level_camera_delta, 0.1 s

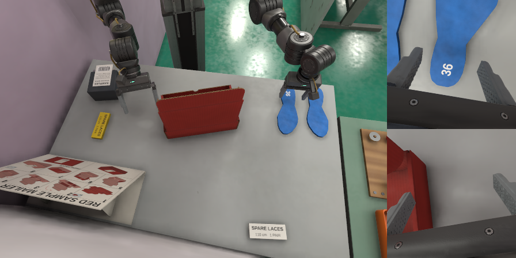R -235 676 386, 11 80 -59, -98 0 -18, 110. L 358 742 458, 0 100 1, -99 0 16, 78. Base. Camera 798, -5 92 40, 100 6 0

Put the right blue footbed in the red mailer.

R500500500 L500510496499500501500 B500500500
